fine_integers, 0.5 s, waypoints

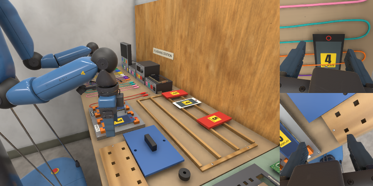R 343 -359 77, 0 0 -100, -48 -88 0, 76. L 465 209 30, 0 0 -100, -92 39 0, 76. Base. Camera 196 -800 405, 46 78 -42, 85 -52 -2
34343,-35877,7716,30423,-7806,27,7626,46457,20891,2977,17339,-26137,29,7623,0,0,0

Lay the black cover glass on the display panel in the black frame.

34390,-35776,7691,30480,-7774,12,7626,47062,25499,2182,19593,-24542,-9,7623,-51,-38,-2
